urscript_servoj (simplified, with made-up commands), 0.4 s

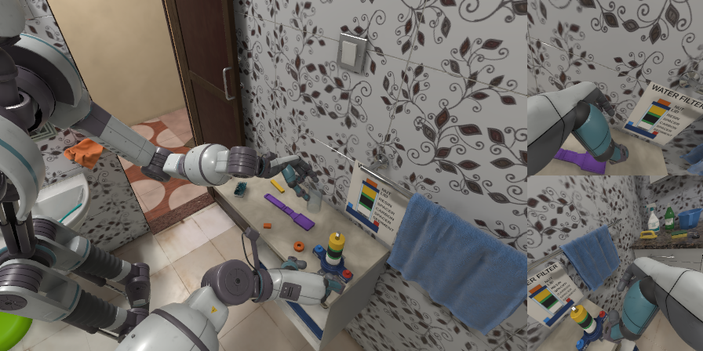R joints 25 69 -27 126 10 -49 128, 658 -332 968, 55 53 -64, 70 -72 1, 29, tips 24 24 134, 24 92 136, 8 54 93. L joints 44 14 -41 108 -15 -77 111, 768 -24 944, 58 -50 -65, -65 -76 1, 48, tips 21 -10 153, 21 -103 155, 9 -54 92. Torso joints 509. Base. Camera 454 -675 1616, 18 73 -66, 96 -26 -3
right: servoj([0.4439, 1.1970, -0.4745, 2.1913, 0.1761, -0.8601, 2.2257])
right: rq_move(194)
right: set_thumb([0.024, 0.024, 0.134])
right: set_index([0.024, 0.092, 0.136])
right: set_middle([0.008, 0.054, 0.093])
left: servoj([0.7723, 0.2435, -0.7104, 1.8841, -0.2540, -1.3446, 1.9357])
left: rq_move(152)
left: set_thumb([0.021, -0.010, 0.153])
left: set_index([0.021, -0.103, 0.155])
left: set_middle([0.009, -0.054, 0.092])
set_torso([0.509])
set_base([0.000, 0.000, 0.0000])

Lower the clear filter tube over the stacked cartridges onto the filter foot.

right: servoj([0.4435, 1.1957, -0.4755, 2.1903, 0.1752, -0.8605, 2.2253])
right: set_thumb([0.024, 0.025, 0.134])
right: set_index([0.025, 0.091, 0.136])
left: servoj([0.7224, 0.2322, -0.6705, 1.8551, -0.4230, -1.4482, 2.0592])
left: rq_move(154)
left: set_thumb([0.021, -0.012, 0.153])
left: set_index([0.021, -0.105, 0.155])
left: set_middle([0.009, -0.054, 0.093])
set_base([0.000, 0.000, -0.0002])
